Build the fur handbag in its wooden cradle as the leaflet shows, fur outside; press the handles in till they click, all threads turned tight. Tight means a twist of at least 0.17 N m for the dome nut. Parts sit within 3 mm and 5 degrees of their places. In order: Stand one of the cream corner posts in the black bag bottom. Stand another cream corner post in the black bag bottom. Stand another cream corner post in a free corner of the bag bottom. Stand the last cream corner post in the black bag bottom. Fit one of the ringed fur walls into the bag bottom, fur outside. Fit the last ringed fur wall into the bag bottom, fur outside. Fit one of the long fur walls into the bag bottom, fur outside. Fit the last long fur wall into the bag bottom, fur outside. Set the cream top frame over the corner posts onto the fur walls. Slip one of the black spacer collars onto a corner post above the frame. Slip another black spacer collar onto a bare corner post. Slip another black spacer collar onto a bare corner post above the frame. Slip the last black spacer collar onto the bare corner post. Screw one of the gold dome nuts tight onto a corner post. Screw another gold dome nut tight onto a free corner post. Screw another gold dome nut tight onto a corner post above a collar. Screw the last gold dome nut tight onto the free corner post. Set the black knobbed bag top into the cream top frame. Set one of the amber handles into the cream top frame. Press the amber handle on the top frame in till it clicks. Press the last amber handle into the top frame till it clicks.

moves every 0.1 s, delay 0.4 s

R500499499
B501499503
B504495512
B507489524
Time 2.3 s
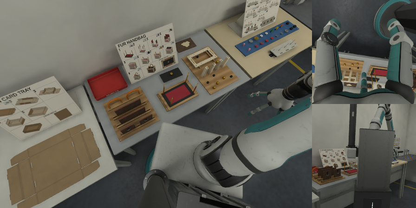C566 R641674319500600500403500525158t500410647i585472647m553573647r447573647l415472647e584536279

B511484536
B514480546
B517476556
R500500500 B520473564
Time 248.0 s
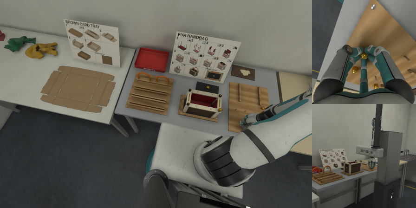C566 R645730309500600500554500584019t500484647i515496647m511514647r489515647l484495647e617571293

Ri474506482
Rm484478482
R499498499
R499493499
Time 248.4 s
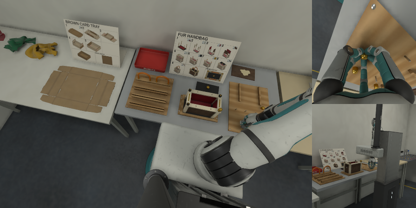C566 R645730309500600500554500584015t500486646i513497646m510513646r490514646l485494645e617571293

R498487500500498500500
R493481504500489500500
R488476509500479500500r517479482l522510484
R482472515500468500500
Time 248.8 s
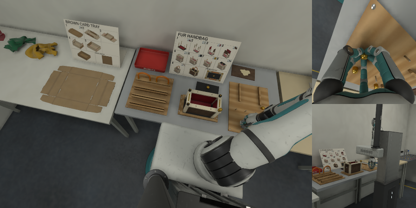C566 R645730309500600500554500584015t500486646i513497646m510512646r490513646l485494645e616571293

R477471518500460500500
R474471520500456500500
R474471520500454500500
R475472521500454500500
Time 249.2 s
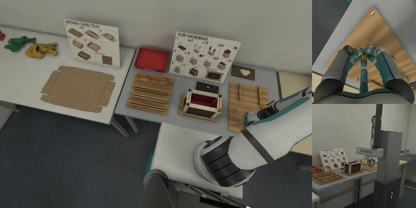C566 R642721312500600500534500594015t500486646i513497646m510512646r490514646l485495645e612565293

R475473521500454501500
R475474520500454501500
R475475520500454500500
R475476520500454500500i474505482m483479482l522511484
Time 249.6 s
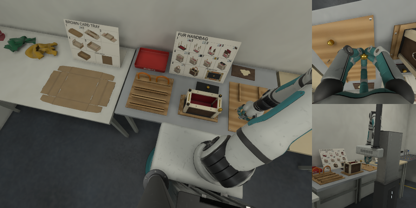C566 R632709321501600500467500594015t500486646i513497646m510512646r490514646l485495645e601554295

R475476520500454501500
R475477520500454501500
R476477520500455500500
R476478520500455500500
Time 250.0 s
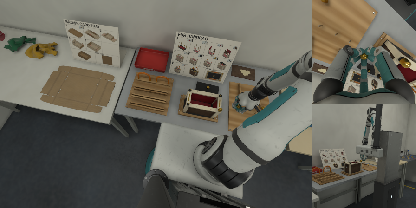C566 R621698331501600500414501551015t500486646i513497646m510512646r490514646l485495645e589546296

R476480520500455501500
R478484518500458501500
R481488516501464501500
R487495511501475501500
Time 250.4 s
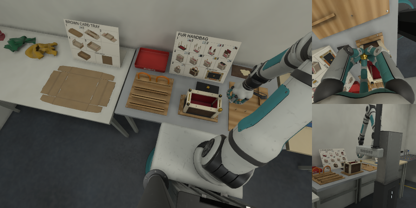C566 R610688340501600500401501484015t500486646i513497646m510512646r490514646l485495645e579540295

R493500506500485500500
R497501502500493500500t500517489m482480482r516478482
hold
R500499498
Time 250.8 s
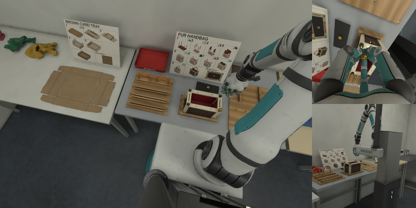C566 R601682348500600500427500432015t500486646i513497646m510512646r490514646l485495645e572538294

hold
hold
hold
hold
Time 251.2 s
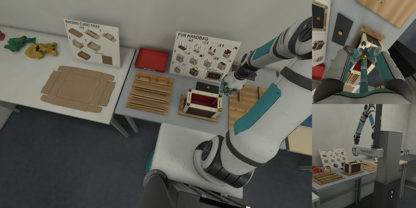C566 R600682350500600500434500425015t500486646i513497646m510512646r490514646l485495645e571538295

R501500499
hold
R501499498
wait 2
R500506500
R501513500
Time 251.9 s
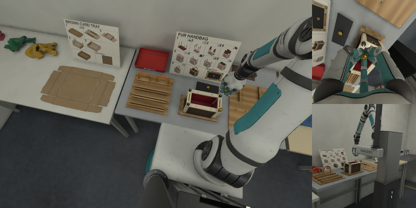C566 R600682350500600500434500425015t500486646i513497646m510512646r490514646l485495645e571538296

R501518500500499500500
R501520499
R500516499
R500510499
